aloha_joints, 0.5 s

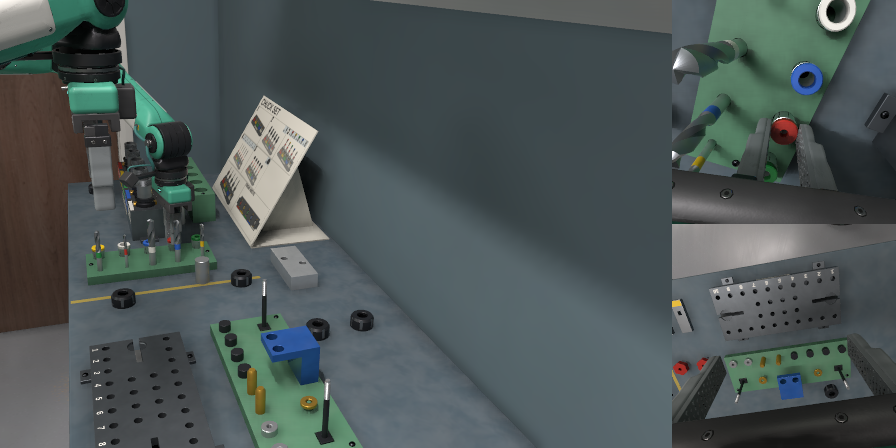R joints 127 77 -109 115 -75 102 -141, 461 -426 333, 0 0 -100, 0 100 0, 110. L joints 90 19 -111 86 -89 69 -103, 610 47 49, -1 0 -100, -17 98 0, 24. Torso joints 701. Base. Camera 436 -1146 568, 39 84 -38, 91 -40 6
[1.565, 0.324, -1.934, 1.500, -1.546, 1.205, -1.796, 0.22, 2.214, 1.339, -1.896, 2.014, -1.316, 1.777, -2.464, 1.00, 0.701, 0.000, 0.000, 0.000]

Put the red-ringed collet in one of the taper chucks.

[1.630, 0.345, -1.895, 1.539, -1.499, 1.268, -1.794, 0.00, 2.214, 1.340, -1.896, 2.015, -1.316, 1.777, -2.463, 1.00, 0.701, 0.000, 0.000, 0.000]
